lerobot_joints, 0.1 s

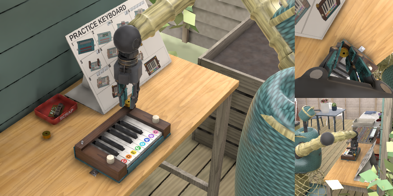R joints 122 25 71 113 -65 -75 -30, 603 52 88, 0 1 -100, -94 -35 -1, 23. Torso joints 430. Camera -189 1018 1049, 47 -64 -61, -80 -60 0
{"j1.pos": 121.8, "j2.pos": 24.6, "j3.pos": 71.0, "j4.pos": 113.0, "j5.pos": -64.7, "j6.pos": -74.8, "j7.pos": -30.3, "grip.pos": 21, "t1.pos": 429.9}

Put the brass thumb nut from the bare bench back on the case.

{"j1.pos": 125.3, "j2.pos": 23.3, "j3.pos": 67.0, "j4.pos": 112.9, "j5.pos": -61.9, "j6.pos": -71.9, "j7.pos": -4.2, "grip.pos": 0, "t1.pos": 428.2}
